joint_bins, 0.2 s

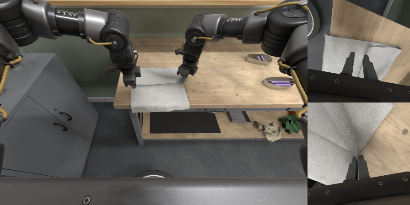R joints 102 14 -117 76 -67 13 -75, 623 -165 187, 7 0 -100, 74 -67 5, 4. L joints 106 14 -109 102 -70 -3 92, 557 99 229, 26 -2 -97, 96 8 25, 22. Torso joints 736. Base. Head 0 54. Camera 123 0 675, 58 0 -81, 0 -100 0

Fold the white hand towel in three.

127 129 128 130 129 127 126 0 128 128 128 129 128 128 128 50 128 128 128 128 128 128
